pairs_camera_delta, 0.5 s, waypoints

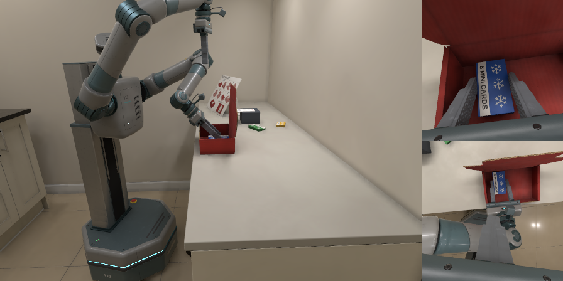R -27 -362 1115, 4 94 33, -21 33 -92, 0. L 36 -21 1198, 71 65 27, 5 34 -94, 57. Base. Camera 1274, -2 -94 -34

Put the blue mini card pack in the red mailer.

R: position x=-38 y=+1 z=-12 rotation rx=-0.1 ry=+0.0 rz=+0.0 grip=+1 | L: position x=+0 y=+4 z=+2 rotation rx=-0.1 ry=+0.1 rz=+0.1 grip=+11 | base forward=+0 left=+0 turn_left=+0.0
